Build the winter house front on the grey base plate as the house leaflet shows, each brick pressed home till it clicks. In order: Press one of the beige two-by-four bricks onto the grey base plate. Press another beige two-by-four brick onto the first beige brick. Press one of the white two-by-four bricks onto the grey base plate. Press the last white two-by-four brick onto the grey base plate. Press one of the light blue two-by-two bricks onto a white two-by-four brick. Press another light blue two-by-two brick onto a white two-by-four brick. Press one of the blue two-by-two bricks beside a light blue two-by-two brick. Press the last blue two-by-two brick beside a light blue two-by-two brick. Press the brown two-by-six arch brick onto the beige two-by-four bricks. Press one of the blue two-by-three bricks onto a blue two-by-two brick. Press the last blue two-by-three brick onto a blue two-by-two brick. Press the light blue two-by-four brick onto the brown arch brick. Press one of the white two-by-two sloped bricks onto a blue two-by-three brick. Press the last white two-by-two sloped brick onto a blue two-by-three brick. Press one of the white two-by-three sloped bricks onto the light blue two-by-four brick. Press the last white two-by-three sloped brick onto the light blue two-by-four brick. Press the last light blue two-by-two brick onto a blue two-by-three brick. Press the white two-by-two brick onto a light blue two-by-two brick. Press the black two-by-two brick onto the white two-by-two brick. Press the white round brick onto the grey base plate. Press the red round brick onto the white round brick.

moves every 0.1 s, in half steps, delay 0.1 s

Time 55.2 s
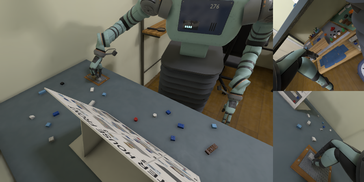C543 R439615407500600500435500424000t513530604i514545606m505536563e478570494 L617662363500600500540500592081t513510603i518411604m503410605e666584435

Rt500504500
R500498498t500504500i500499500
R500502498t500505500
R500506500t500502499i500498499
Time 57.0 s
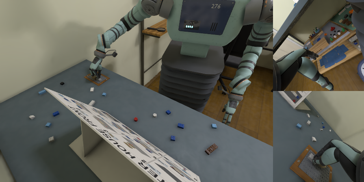C543 R439616406498600499435498424000t512533605i514541605m505536561e479571493 L618662363500600500540500592081t513510603i518411604m503410605e666584435

R499536504t500504499i500499500
hold
R499536504i500501500
Rm500500501
hold
R499536504
hold
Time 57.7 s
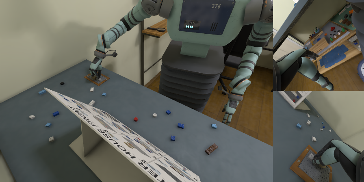C543 R439616406498600499435498424000t512532606i514540604m505536562e479571493 L618662363500600500540500592081t513510603i518411604m503410605e666584435

hold
R501524504
R503514504
R502502502
R502488502
R503478494502496500500
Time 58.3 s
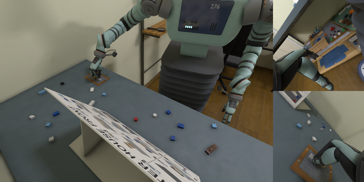C543 R439616406500600499435499424000t512533605i514542605m505536562e478571494 L617662363500600500540500592081t513510603i518411604m503410605e666584435

R504474485500492500500
R500478474500480500500
R499486462500466500500
R498494454500456500500t501500500i499504501e456480472
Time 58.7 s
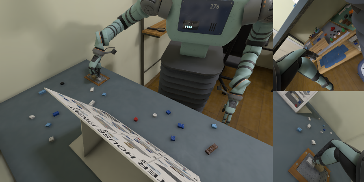C543 R439612403500600500441500419000t512533605i514541605m505536562e474567493 L617662363500600500540500592081t513510603i518411604m503410605e666584435

R499496450500448500500t501493500i499512502e453480466
R499496448500440500500t501488499i498519501e448476459
R499496448500438500500i499515500e449480450
R499496448500436500500t500492499e454488444
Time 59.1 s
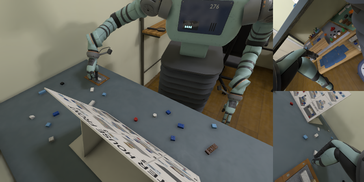C543 R439611393500600500477500403002t513528605i513550607m505536562e463562485 L617662363500600500540500592081t513510603i518411604m503410605e666584435

R501496447500436500500e459500437
R501496449500436500500e464508430
R500496452500436500500e467514424
R499496450500434500500
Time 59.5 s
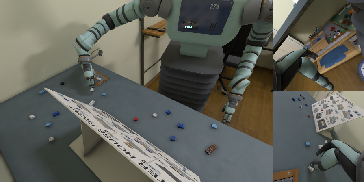C543 R439611381500600500525501403014t513520604i513558606m505536562e454561471 L617662363500600500540500592081t513510603i518411604m503410605e666584435

R501496449500436500500
R501494449500438500500
R501496449500442500500
R502496453500448500500
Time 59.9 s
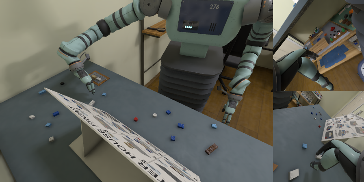C543 R439611370500600500568500427015t513520604i513559606m505536562e449564451 L617662363500600500540499592081t513510603i518411604m503410605e666584435

R500496458500456500500
R501496464500464502500
R502500469500472502500
R501504480500482502500
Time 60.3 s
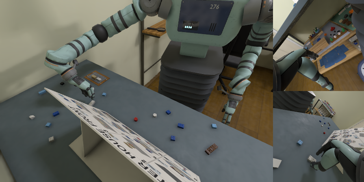C543 R439611360500600500589500455015t513520604i513559606m505536562e448564433 L617662362500600500540499592081t513510603i518411604m503410605e666584435

R502506488500490500500
R501502494
hold
R502498502
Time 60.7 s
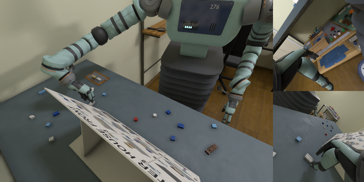C543 R439613357501600500593500464015t513520604i513559606m505536562e449565426 L617662362500600500540499592081t513510603i518411604m503410605e666584435

hold
hold
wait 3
R502494502
hold
